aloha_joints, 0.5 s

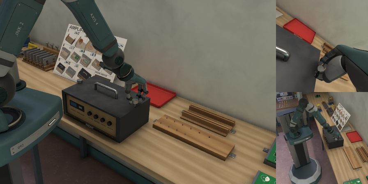R joints -60 23 126 -6 0, 296 432 157, -1 -1 -100, 51 86 -1, 18, tips 15 30 125, 21 63 125, 4 64 125. Torso joints 649. Base. Camera 664 -471 722, -32 82 -48, 92 39 5
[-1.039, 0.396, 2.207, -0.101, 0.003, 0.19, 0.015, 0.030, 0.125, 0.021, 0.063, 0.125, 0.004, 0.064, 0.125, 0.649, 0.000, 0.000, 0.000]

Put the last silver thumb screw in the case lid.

[-1.039, 0.426, 2.213, -0.136, 0.002, 0.03, 0.015, 0.037, 0.123, 0.021, 0.059, 0.124, 0.004, 0.060, 0.124, 0.649, 0.000, 0.000, 0.000]
